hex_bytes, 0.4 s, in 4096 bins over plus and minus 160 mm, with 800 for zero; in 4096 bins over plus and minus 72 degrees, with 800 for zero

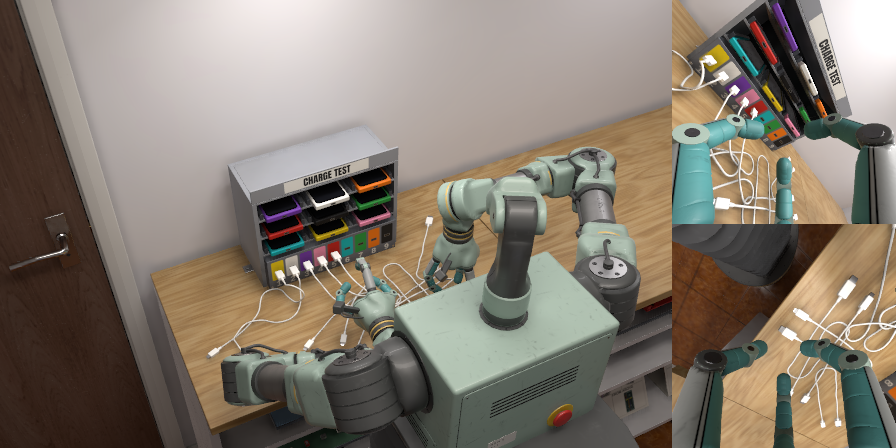R 207 1151 1105, 0 100 0, -55 0 83, 44, tips 0 -30 147, 26 15 147, -26 15 147. L 8 1116 1114, -29 1 96, 0 -100 0, 48, tips 0 32 132, 28 -16 133, -27 -16 132. Base. Camera 1253, -2 66 75, 100 3 0

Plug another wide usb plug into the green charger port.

8008008008008008007BF8006E382E8FB89182771188E827800800800800800800AAD800800800800800800800800800800800800
